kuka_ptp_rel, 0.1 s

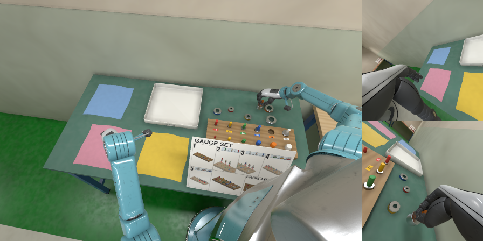R joints -28 60 16 67 110 -34 -60, 300 -636 947, 8 -1 -100, 100 5 8, 0, tips 16 40 123, 20 50 123, 4 60 126. L joints 50 1 -29 91 7 -101 29, 559 83 1191, 0 0 -100, -100 0 0, 96, tips 15 12 123, 21 -106 124, 4 -106 125. Torso joints 498. Base. Camera 201 138 1834, 35 -38 -86, -75 -66 -2

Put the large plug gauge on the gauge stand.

R: PTP_REL {A1 -1.95, A2 -1.37, A3 2.92, A4 0.61, A5 1.07, A6 -3.22, A7 -5.05}
R: GRIP(0.0)
